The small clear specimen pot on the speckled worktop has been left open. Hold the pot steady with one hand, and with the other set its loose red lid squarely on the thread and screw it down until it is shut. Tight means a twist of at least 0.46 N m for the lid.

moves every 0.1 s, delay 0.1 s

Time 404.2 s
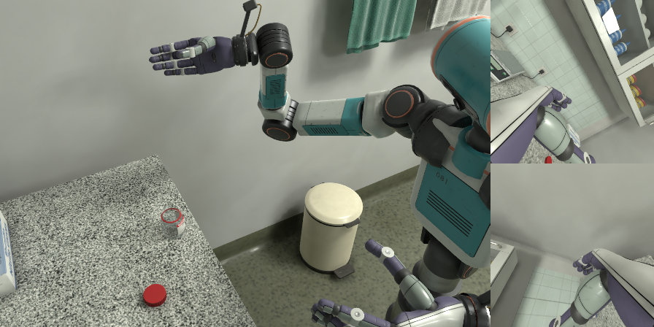C541 R457601449424486437437534569093t515490622i521603619m504605623r487605619l472601598e521673494 L529617329427487567568493573093t515510622i521397619m504395623r487394619l472399598e623691298

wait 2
Ri501500500r500493502l500498501
Ri502500500m501500500r500464501l501481507
Rm502500500r501442485l504457503
Ri502500500m502500500r503438464l509439482
Rr504460461l509450468
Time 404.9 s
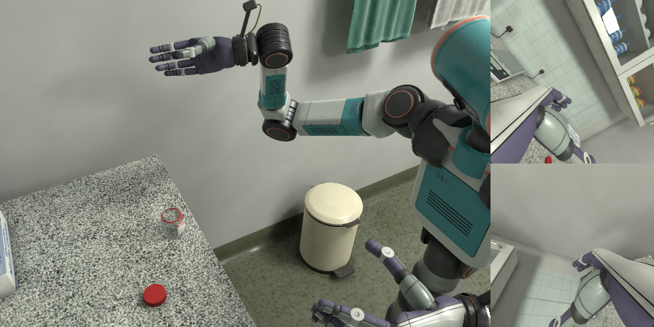C541 R457601449424486437437534569093t515490622i523603619m505605623r487560616l473572605e521673494 L529617329427487567568493573093t515510622i521397619m504395623r487394619l472399598e623691298

Rr503482471l507473470
Rl503492483
Rr500499495
Rr500499498l501499497
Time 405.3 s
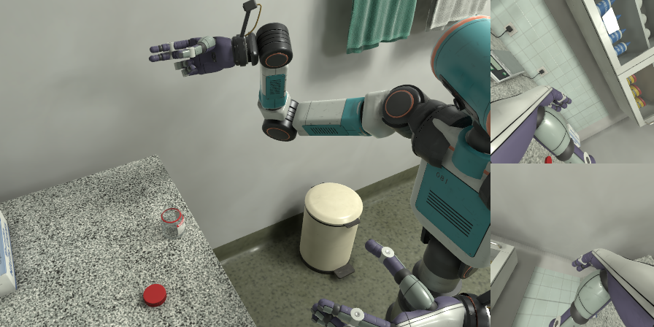C541 R457601449424486437437534569093t515490622i524603619m506605623r491532581l481533574e521673494 L529617329427487567568493573093t515510622i521397619m504395623r487394619l472399598e623691298

Rr500500498 Li501500500r500508502l500502501
Li502500500m501500500r500536501l501519507
Lm502500500r501558485l504543503
Li502500500r503562465l509561482
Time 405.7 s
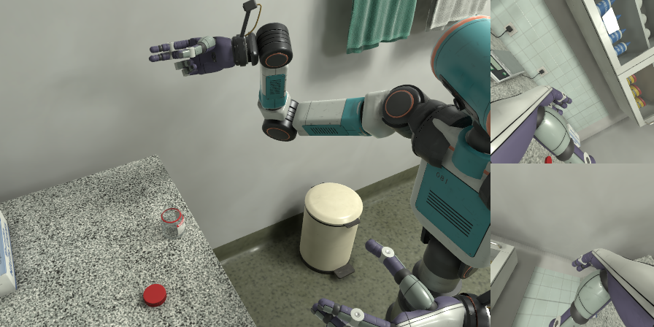C541 R457601449424486437437534569093t515490622i524603619m506605623r491531578l481532571e521673494 L529617329427487567568493573093t515510622i523397619m504395623r487415622l472409603e623691298

Lr504540461l509550468
Lr503518471l507527470
Lr501503489l503508483
Lr500501495
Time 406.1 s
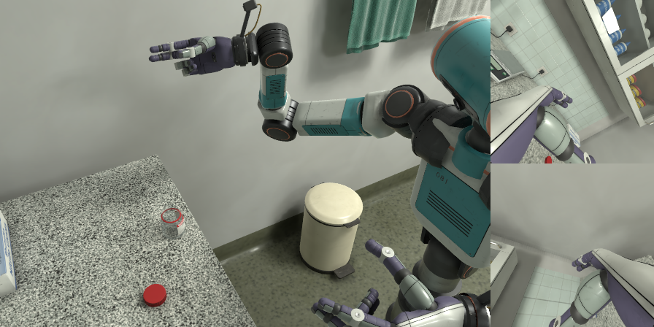C541 R457601449424486437437534569093t515490622i524603619m506605623r491531578l481532571e521673494 L529617329427487567568493573093t515510622i524397619m506395623r491468581l481467574e623691298

R500500499 Lr500501497l501501497
R498501495502498499500 Lr500501497
R496504488505496498500
R493507480509493498500e496498495 L501499500
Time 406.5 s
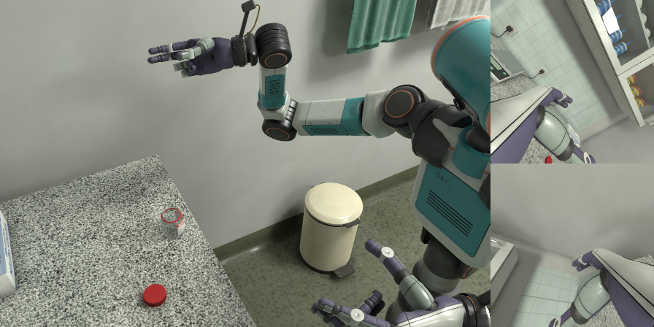C541 R456602446425490435435533569093t515490622i524603619m506605623r491531578l481532571e521672494 L529617329427487567568493573093t515510622i524397619m506395623r491468579l482468571e623691298

R491510471512490497500e494497492
R490513464515488497500e492495491
R490516457518485497500e491493490
R491519451521482497500
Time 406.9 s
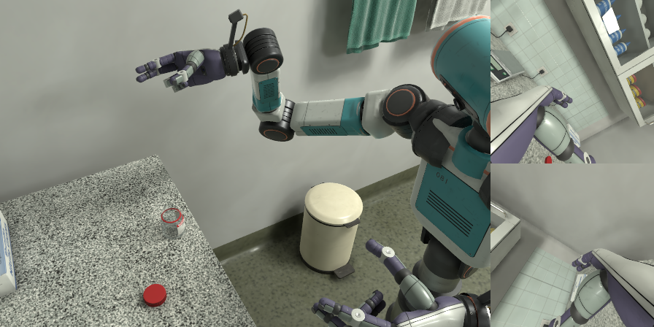C541 R452608430438509422424521562093t515490622i524603619m506605623r491531578l481532571e517670490 L529617329427487567568493573093t515510622i524397619m506395623r491468579l482468571e623691298

R493522446523480497500
R495526443525478498500
R498529442526476500500e488485485 L500500500
R501531442527474501500e489484488
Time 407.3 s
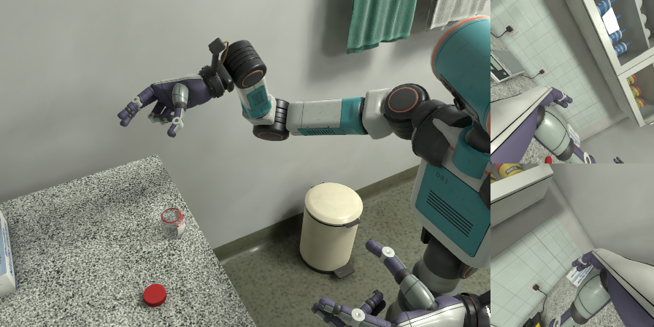C541 R451621405466541415408504539093t515490622i524603619m506605623r491531578l481532571e512665483 L529617329427487567568493573093t515510622i524397619m506395623r491468579l482468571e623691298

R504533445527473502500e489482487
R505534448526472503500e489481484
R506535454526472504500e489480483
R506535460525473505500e490478485
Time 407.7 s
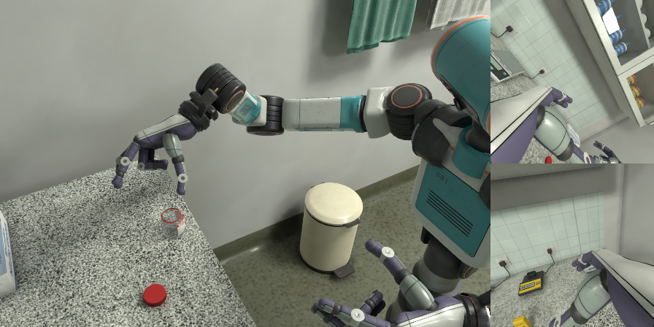C541 R454637383496572431400492497093t515490622i524603619m506605623r491531578l481532571e507657477 L529617329427487567568493573093t515510622i524397619m506395623r491468579l482468571e623691298

R505534467523474505500e491477485
R504531474521475505500e493476487
R501529481520476506500e494476488
R498527488518478507500e495477489
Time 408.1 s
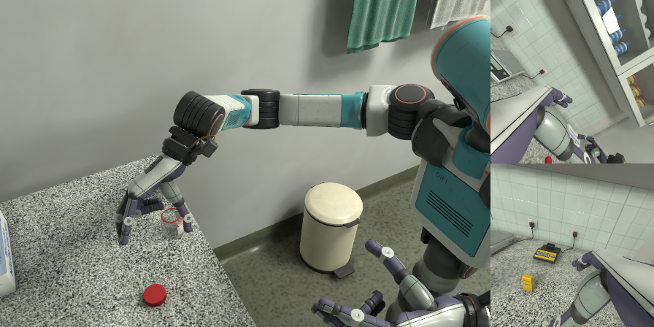C541 R456650373509589456408491462093t515490622i524603619m506605623r491531578l481532571e505649472 L529617329427487567568493573093t515510622i524397619m506395623r491468579l482468571e623691298

R495524493516481506500e497478492
R492519498514483506500e497477491
R490516502513485506500e498480492
R489512505511487506500e499482494
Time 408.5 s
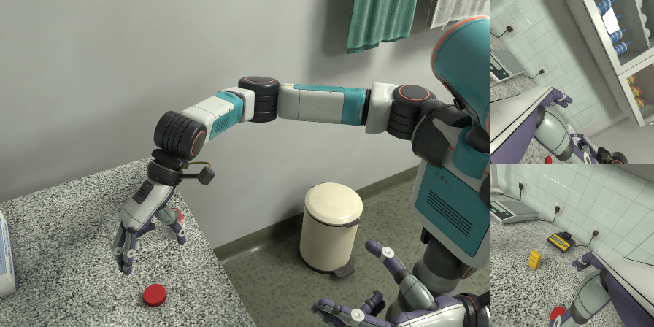C541 R453662371509598484425496434093t515490622i524603619m506605623r491531578l481532571e503637467 L529617329427487567568493573093t515510622i524397619m506395623r491468579l482468571e623691298

R489509507509489506500e500483497
R489506508508491505500e500487496
R490504507506493504500e500489496
R492502506505495504500e501492499
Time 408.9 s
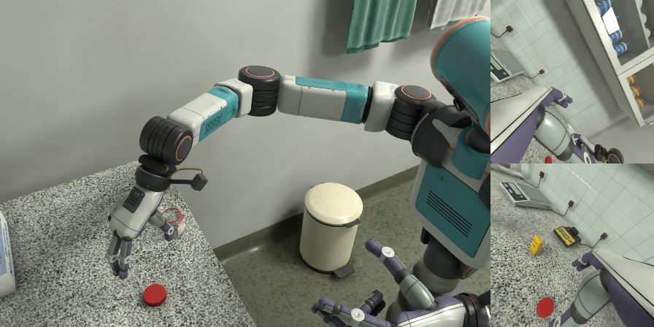C541 R448665375503600496435499424093t515490622i524603619m506605623r491531578l481532571e503632465 L529617329427487567568493573093t515510622i524397619m506395623r491468579l482468571e623691297

R494501505503497503500e501493500
R497501503502498501500
hold
hold
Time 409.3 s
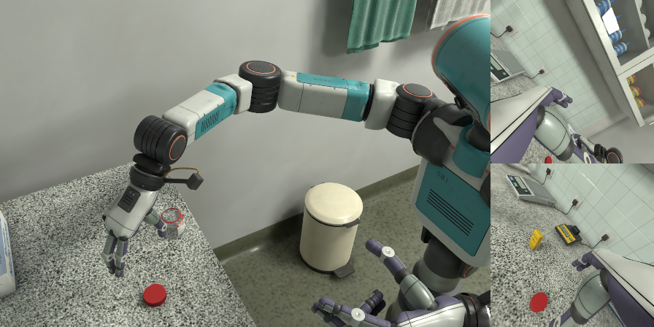C541 R446665376500600500439500421093t515490622i524603619m506605623r491531578l481532571e503629464 L529617329427487567568493573093t515510622i524397619m506395623r491468579l482468571e624691298

hold
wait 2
R501506500t500502500i500499500m500498500 L491503506496501497500t500498500i500501500m500502500
R502514500t500505500i500496501m500495500 L481508513492501494500t500495500i500504501m500505500
R502524500t500509500i500493502m500492500 L470513520488502490500t500495500
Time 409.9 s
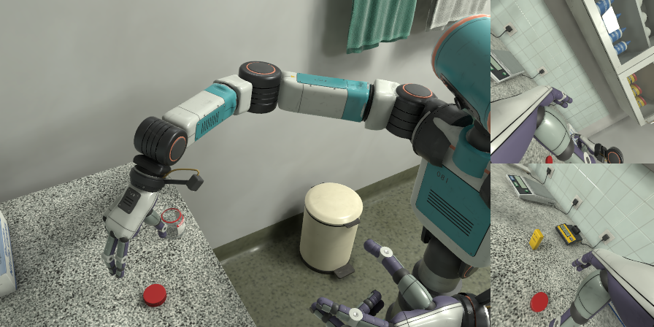C541 R446667376500600500438500421093t515490622i524603619m506605623r491531578l481532571e503630465 L528618330427489568568494573093t515510622i524397619m506395623r491468579l482468571e623690297

R502530500500500501500t500510500i500491503m500490500 L462518524485503487500t500495500m500505500
R503533500t500511500i500491503m500489500 L460522527483503486500t500495500i500503501m500505500
R503532501t500510500i500491502m500490500 L461524528483503486500t500499500i500505502m500501500
R502532501t500504500i500497501m500495500e501511504 L464526529483503486500t500498500i500503501m500502500
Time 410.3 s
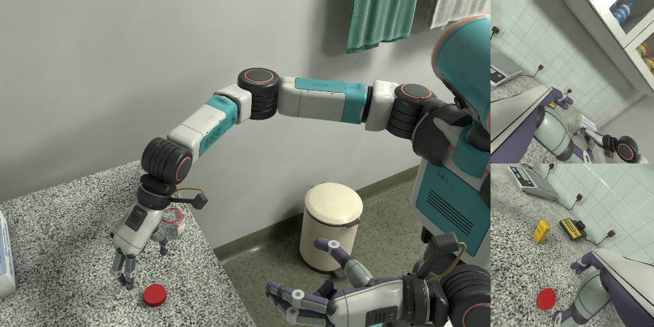C541 R447681376500600500438500421075t515503622i524593622m506592623r491531578l481532571e503637466 L510628341431521570571497571085t515502622i524402620m506402623r491468579l482468571e604680296

R501532500t500502500i500496501m500496500 L466529529482503486500i500502501
R501530500t500501500 L468532529482503486500
R501528500t500502500 L472533529483503486500
R501522500t500509500i499496501m500494500r500499498l501500499 L478533527485503487500
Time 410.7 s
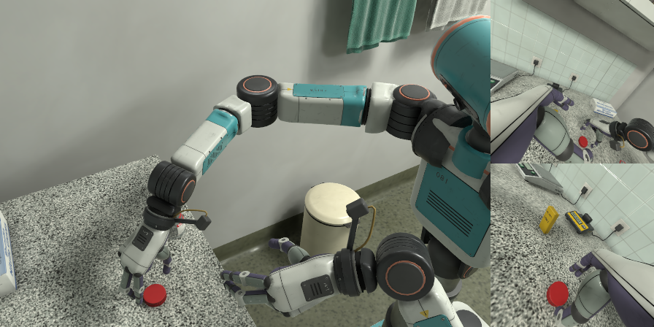C541 R447693376500600500438500421066t515507622i524588623m506588623r491531578l481532571e503641467 L497641352441548564573499568083t515502622i524404621m506403623r491468579l482468571e591674299

R501517500t500499500i500502500m501500500r500500499l501500500 L484530522487502489500
R500511500t500501500i500502500m500499500 L490522515491501493500
R500506500t500497500i500501500m500503500 L495513509494501496500
R501502500 L499505504
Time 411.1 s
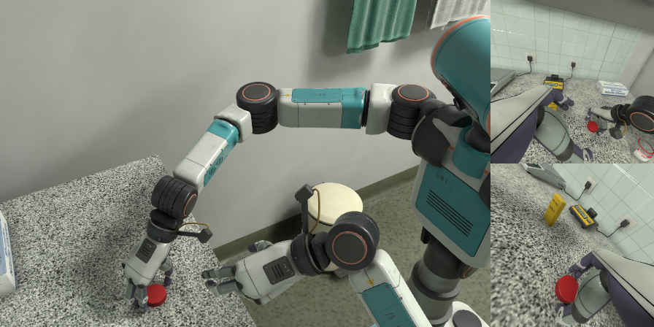C541 R447702376500600500438500421063t515509622i524588623m506585623r491531578l482532570e503645466 L490655361453569554576500565082t515501622i524404622m506403623r491468579l482468571e580671306

hold
Rt500498500 L501500500
hold
hold
hold
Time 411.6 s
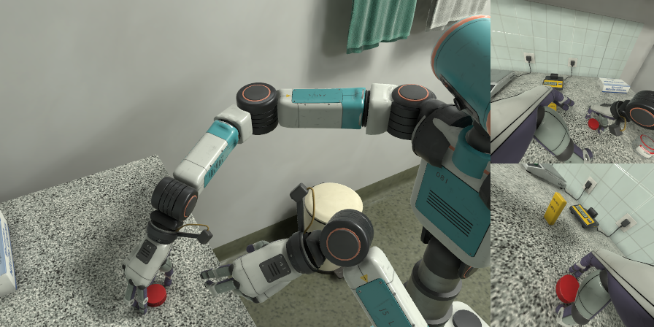C541 R447702376500600500438500421063t515509622i524587623m506587623r491531578l482532570e503645466 L490656362454570554576500565082t515501622i524404622m506403623r491468579l482468571e580671306

Rt500503500m500496500
Rt500504500i500499500m500495500
Rm500495500
Rt500504500i500498500m500495500
Ri500497500m500495500
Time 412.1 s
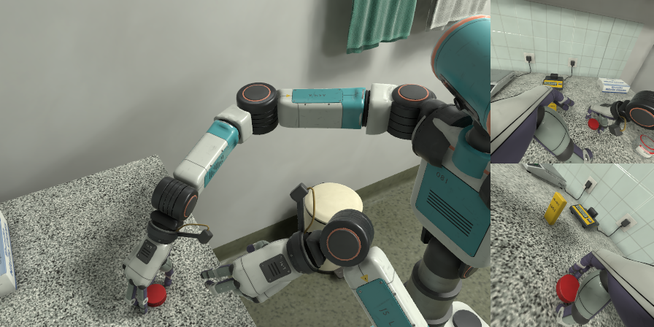C541 R448702376500600500438500421058t515510622i523586623m506582623r491531578l482532570e503645466 L490656362453570554576500565082t515501622i524404622m506403623r491468579l482468571e580671306

Rm500495500
Rt500504500i500497500m500495500
Rt500504500m500495500
Rt500504500i500498500m500495500
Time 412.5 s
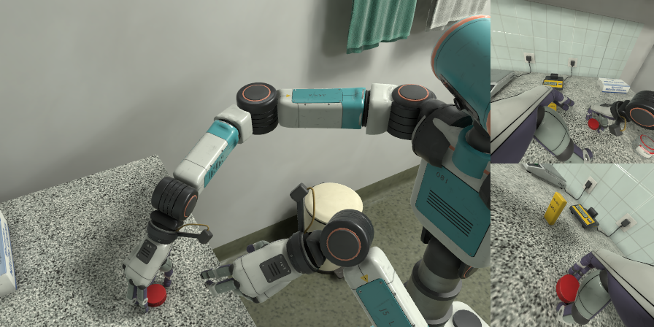C541 R448702376500600500438500421052t515512622i523583623m506576623r491531578l482532570e503645466 L490656362453570554576500565082t515501622i524404622m506403623r491468579l482468571e580671306

Rt500504500i500498500m500494500
Rt500504500i500498500m500494500
Rt501500500i500498500m500499500
Ri500498500
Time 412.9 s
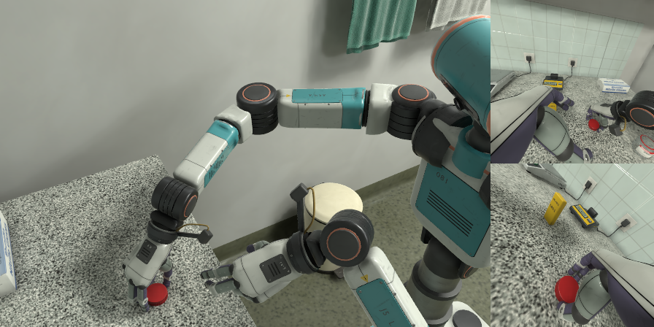C541 R447702376499600500438500421047t515514622i523580623m506572624r491531578l482532570e503645466 L490656362453570554576500565082t515501622i524404622m506403623r491468579l482468571e580671306

hold
Ri500498500
Ri500498500
hold
Ri500496500
Ri500493500
Ri500492500
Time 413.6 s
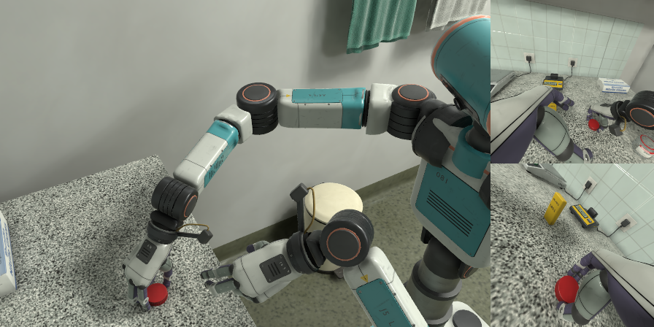C541 R447702376500600500438500421045t515514622i523574623m506572623r491531578l482532570e503645466 L490656362453570554576500565082t515501622i524404622m506403623r491468579l482468571e580671306

Ri500492500
Rt500503499i500497499m500498499
Rt500508499i500496499m500495499r500499498l501500499
Rt501514498i499494499m500493498r500499496l501499496
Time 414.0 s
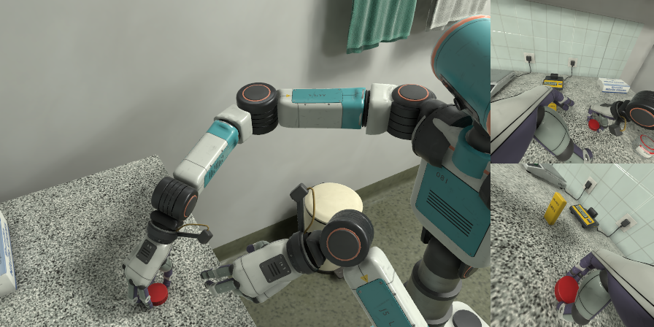C541 R447702376500600500438500421043t515514622i524571623m506572623r491531578l482532570e503645466 L490656362453570554576500565082t515501622i524404622m506403623r491468579l482468571e580671306

R500496500t501515498i499492499l502499496
R500489500r500499496l502499496
R500476502499494500500r500499496l502500496
R501461505499485500500r500499496l501500496e501485507
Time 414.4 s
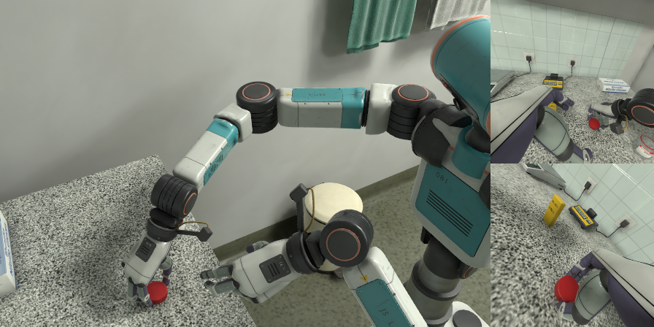C541 R448699376500600500439500420041t515515622i524571623m506571623r492530574l483531566e503644466 L489656362454570554576500565082t515501622i524404622m506403623r491468579l482468571e580671306

R501454513500479500500r500499496l501499496 L497500505500501500500e497497501
R502455523500476500500r500499496l501499496 L491502513500502500500e491497506
R503462533500476500500 L484506524500503500500e485499515
R503469540500476500500r500499496l500500498 L477508534500505500500
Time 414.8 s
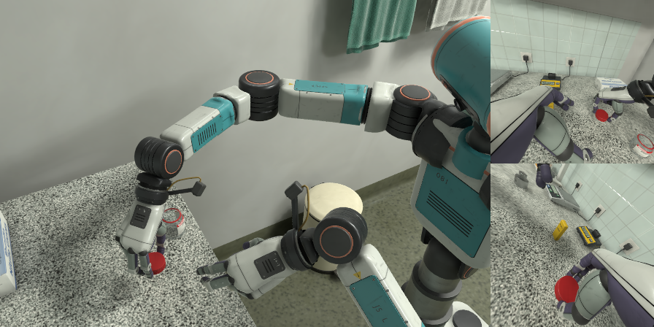C541 R448678386499600500471500404041t515515622i524571623m506571623r492529569l484530560e504638472 L486657367455570555578500563082t515501622i524404622m506403623r491468579l482468571e576670309

R504475544500476500500 L473509539500506500500
R504480546500476499500r500500496l500501499 L472512540501506500500
R504483548501475499500 L473513540501506501500
R505486549501475500500 L474514539500506501500e482500528
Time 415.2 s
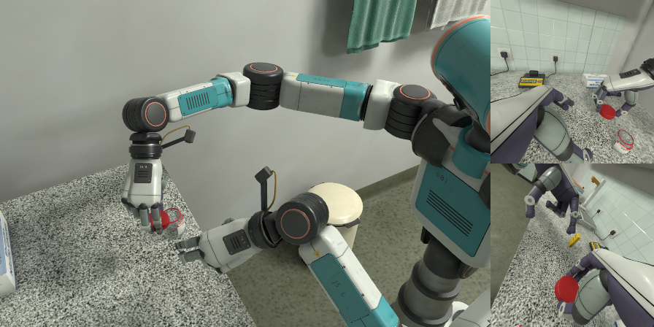C541 R449670403500600499503499400041t515515622i524571623m506571623r492528567l483530558e506637478 L475662382460570559583499556082t515501622i524404622m506403623r491468579l482468571e569671318

R506489550501476500500r500500497l501501499 L475517539500506501500e483499528
R505491551501476499500 L475519539501506501500e485500530
R504495548501477499500 L476521536501506500500e488501529
R504498543501480500500 L481522530500505501500e490496520
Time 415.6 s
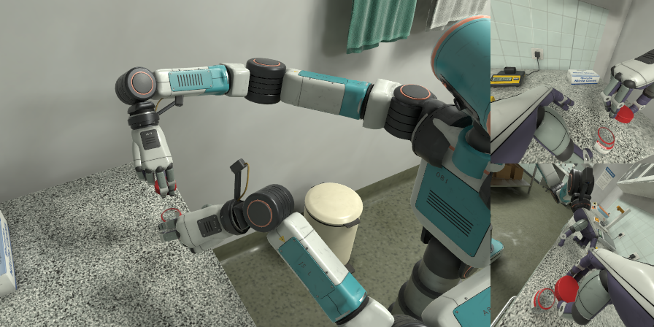C541 R451665426500600499543499410041t515515622i524571623m506571623r492529565l484531556e507635482 L462671401467570563588499547082t515501622i524404622m506403623r491468579l482468571e560671334

R504502534501484500500 L487520522500504501500e493493510
R502506520501489499500 L493514512e496494504
R501506509501494499500 L497509505501501500500e498497501
R501503503
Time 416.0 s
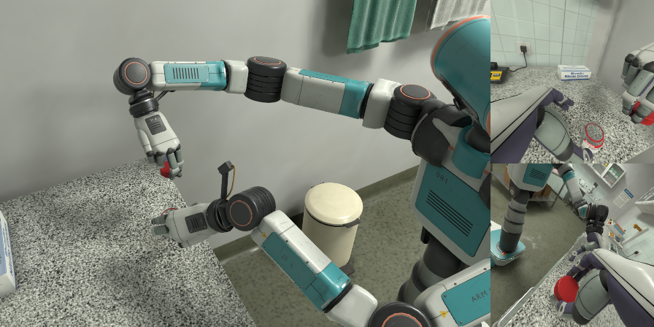C541 R452666436500600498558499419041t515515622i524571623m506571623r492529565l484531556e507635483 L458678408469569565590500543082t515501622i524404622m506403623r491468579l482468571e558668337

R501501500
hold
hold
R500499500
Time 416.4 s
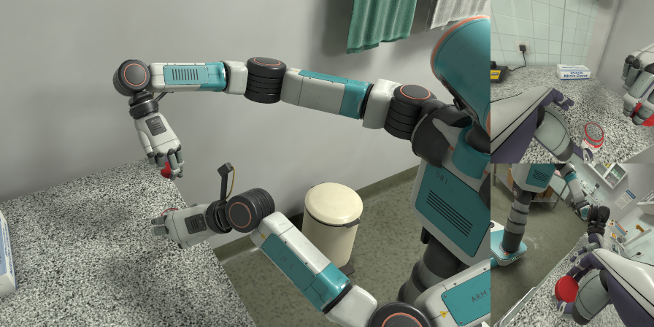C541 R452667437500600499558499419041t515515622i524571623m506571623r492529565l484531556e507635482 L458678408469569565590500543082t515501622i524404622m506403623r491468579l482468571e558668337

hold
hold
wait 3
R501499500
L501499500
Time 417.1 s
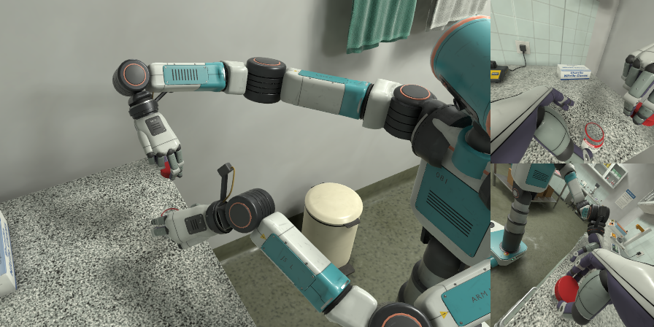C541 R452667436500600499558499419041t515515622i524571623m506571623r492529565l484531556e507635482 L458678408469569565590500544082t515501622i524404622m506403623r491468579l482468571e558668337

hold
L501498501
R500500499
R500500499 L500501499t500499500i500502500m500502500
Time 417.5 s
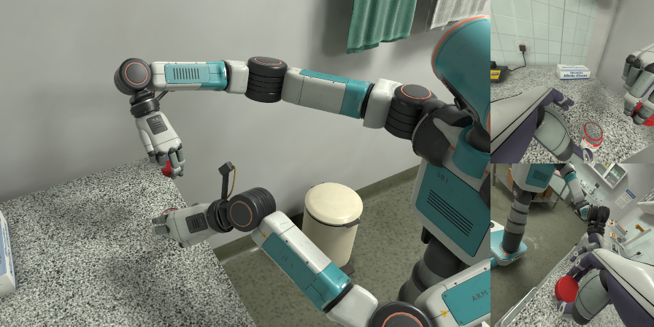C541 R453667437500600499558499419041t515515622i524571623m506571623r492529565l484531556e508635483 L459677408469569565590500543082t515501622i524404622m506403623r491468579l482468571e558668337

L501507500502500501500i500501500m500501500e503502495
L500515501505500503500t500494500i500503500m500503500r500501498l501500499e505505493
L498525505509500504500t500497500i500501501r500500499l501500500e508517498
L497531510512500505500i500502501e510527505
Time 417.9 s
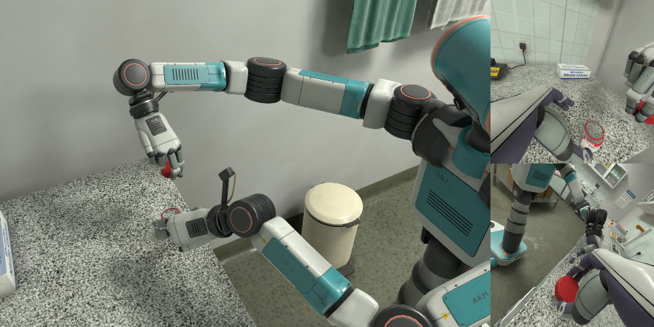C541 R452667437500600499558499419041t515515622i524571623m506571623r492529565l484531556e507635483 L458682408467565568590500544077t515499622i524407622m506405623r491469578l482468570e560672336

L494531517513500506500e507524511
L492525521512500506500i499500500e502514515
L492518521510500505500i500499500e499507516
L493511517508500504500e498504515
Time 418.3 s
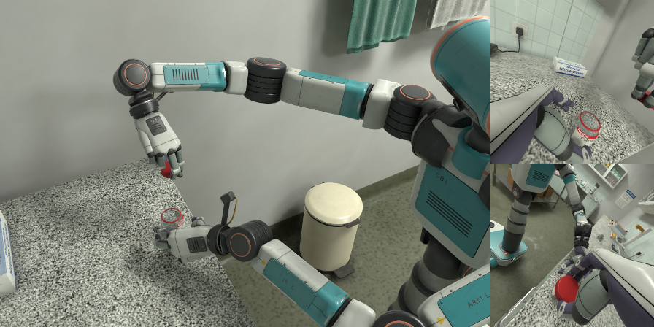C541 R453667437500600499558499419041t515515622i524571623m506571623r492529565l484531556e508635483 L455694416462548579590500543076t515498622i523408622m506406623r491468578l482468570e561679341

L495505512506500503500e498502511
L497502507503499502500e498501507
L499501504501499501500
hold
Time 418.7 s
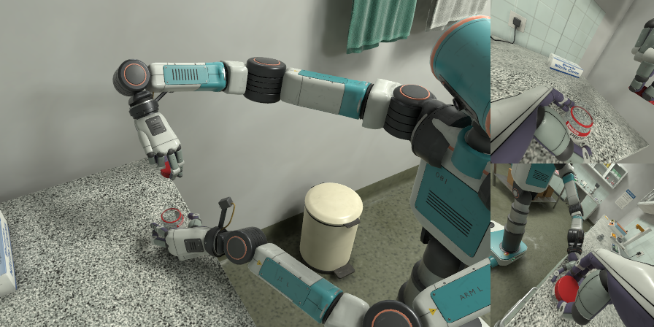C541 R452667437500600499558499419041t515515622i524571623m506571623r492529565l484531556e507635483 L452696421460541582590500544076t515498622i524407622m506406623r491468578l482468570e561679345

R500499500 L500499500
hold
hold
R501499501
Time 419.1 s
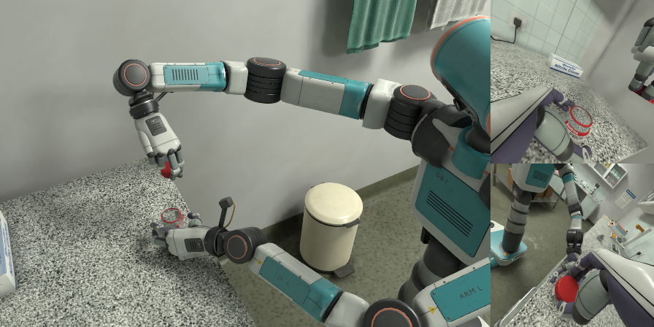C541 R452667437500600499558499419041t515515622i524571623m506571623r492529565l484531556e507635482 L452696421460541582590500544076t515498622i524407622m506406623r491468578l482468570e560679345

Lt500498500i500502500m501502500
R500500498t502515497r500500498l500500501 Lt500495500i500505501m501505500
R500501495 Li500504501
R501503491 Lt500496500i500505501m500505500
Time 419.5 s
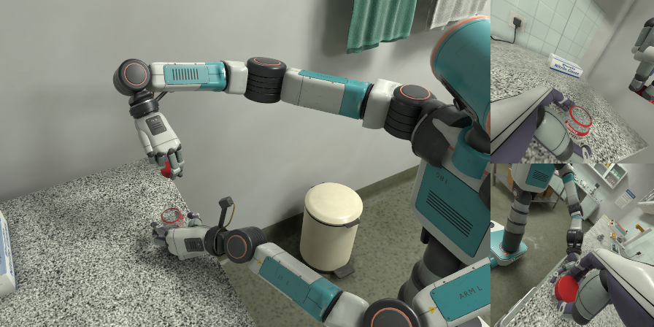C541 R452667436500600499558499419041t516515622i524571623m506571623r492529565l483531556e507635482 L452696421460541582590500544070t515495622i524410623m507409623r491468578l482468570e560679345

R501504488 Lt500497500i500505500m500505500
R500504487 Li500503500m500505500
R500504487 Lt500498500i500502500m500505500
R500505488 Lt500498500i500504500m500505500
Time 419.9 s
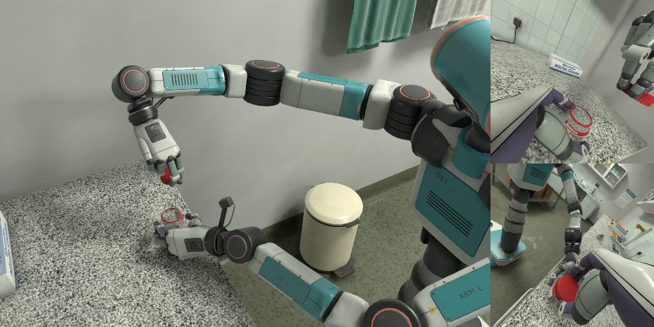C541 R452669431500600499558499419041t516515622i524571623m506571623r492528564l483531556e506636480 L452696421460541582590500544061t515491622i524415623m507415623r491468578l482468570e560679345

R501507489 Lt500497500m500505500
R501508489 Lt500496500m500505500
R500508489 Lt499496500i500503500m500505500
R500508490 Lt500496500i500504500m500505500
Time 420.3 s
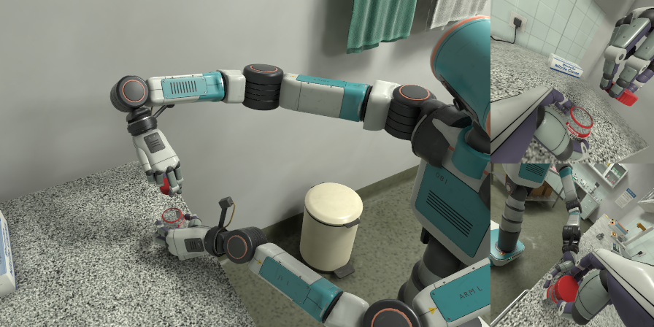C541 R452672426500600499558499419041t516515622i524571623m506571623r492528564l483531556e505638477 L452696421460541582590500544053t515488622i524419623m507421623r491468578l482468570e560679345

R501509491e499501497 Lt500501500m499500500
R501510494 L501499501i500503500
R500511495t500514498i499491499 Lt500495499i500500499m500503499
R500511495 Lt500489499i500502500m500506499r500501496l501500498
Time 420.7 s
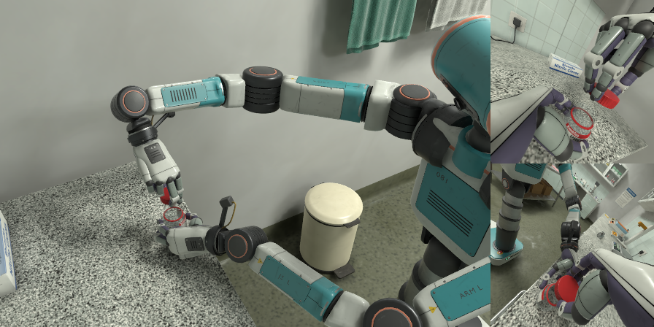C541 R453676423500600499558499419041t516515622i524571623m506571623r492528564l483531556e505639476 L453696421460541582590500544053t515489622i524422623m506421623r491468578l482468570e560679345

R500508496 L500500499t501485498i500504500m500507499l501501496e498496497
R500505498t500512498i499492499m500495499 Lt500487498i499506500m500508498r500501496l502501496e497494496
R500503500 Lt500487498m500509498r500501496l502501496
R501501501 Lr500501496l502500496
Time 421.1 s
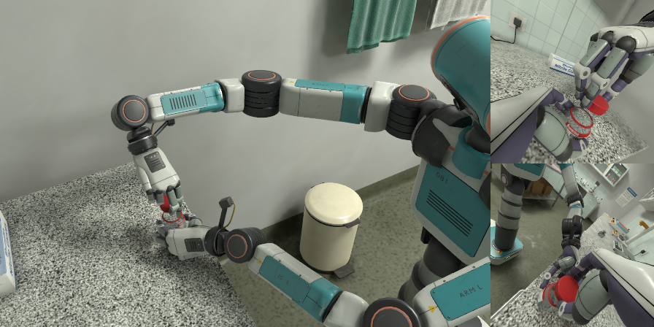C541 R452680422500600499558499419041t515515622i524571624m506571623r492528564l483531556e505641476 L452696421460541582590500544050t516486622i524421623m506422623r491469575l482469567e560678344

Rt501512498 L501500500r500501496l501501496
R501499501 L501500501r500501496l501501496
Lr500501496l500501496
hold
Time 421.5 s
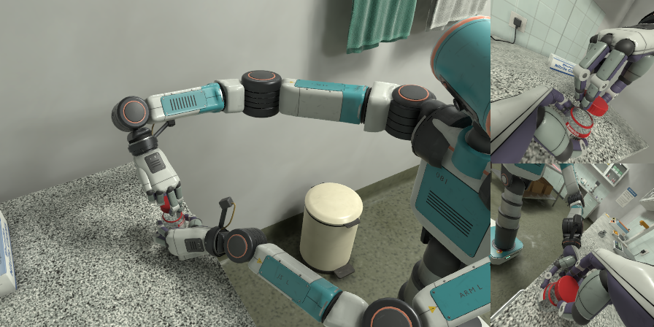C541 R452680422500600499558499419041t515515622i524571624m506571623r492528564l483531556e505641476 L452696421460541582590500544049t516486622i524421623m506422623r492471571l484470561e560678344

L500500500r500501496
Lr500500496l501499499
hold
Lr500500496l500499499
R501501500
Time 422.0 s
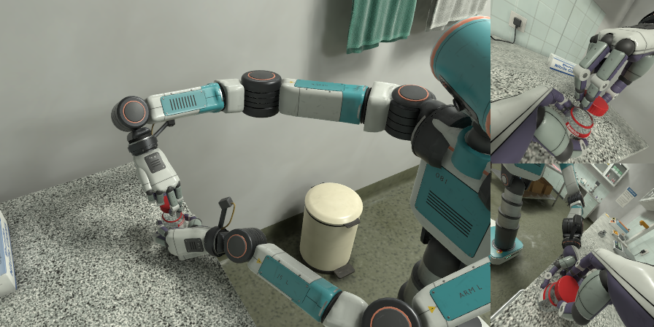C541 R452680422500600499558499419041t515515622i524571624m506571623r492528564l483531556e505641476 L452696421460541582590500544049t516486622i524421623m506422623r492471567l484470558e560678344

R501503499
R500505500
R500505501
R500505500
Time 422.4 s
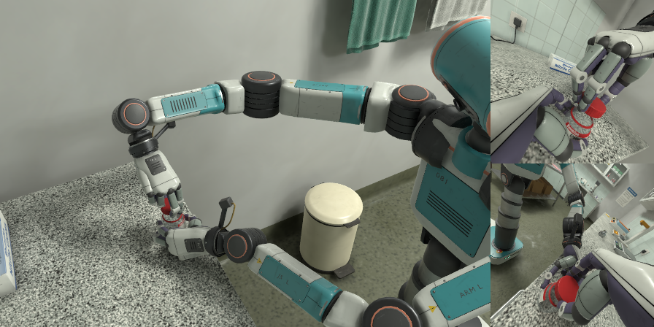C541 R453682422500600499558499419041t515515622i524571624m506571623r492528564l483531556e505642476 L452696421460541582590500544049t516486622i524421623m506422623r492471565l483469557e560678344

R500506500
R501506500
R501505500
R500504499
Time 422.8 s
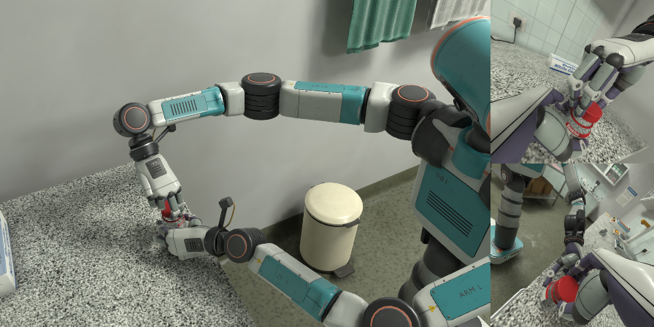C541 R453684422500600499558499419041t515515622i524571624m506571623r492528564l483531556e505643476 L452696421460541582590500544049t516486622i524421623m506422623r492471565l483469557e560678344

R500504499
hold
Rt502513498
Rt502514497i499491498m500494498
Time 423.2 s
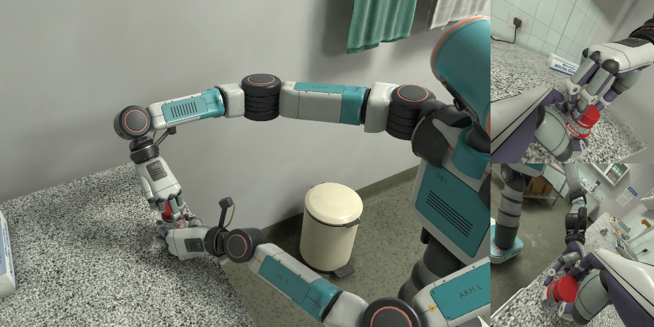C541 R452686421500600499558499419041t515515622i524571623m506571623r492528564l483531556e505643476 L452696421460541582590500544049t516486622i524421623m506422623r492471565l483469557e560678344

hold
hold
hold
R500500500500507500500
R500501500500516500500
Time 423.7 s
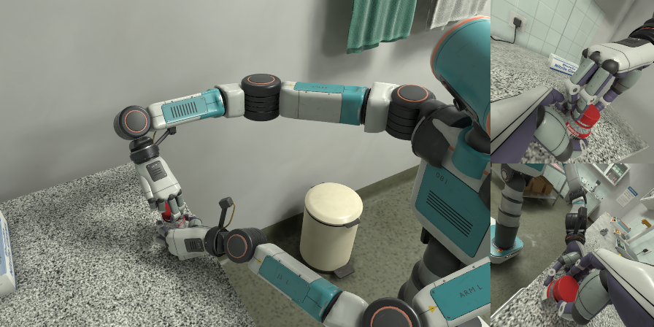C541 R452686421500600499555500416040t516515622i524571623m506571623r492528564l483531556e506644477 L452696421460541582590500544049t516486622i524421623m506422623r492471565l483469557e560678344

R500501501500527500500e512499531
R499501501500536500500 L501500501
R499501501500541500500
R498501499500542500500
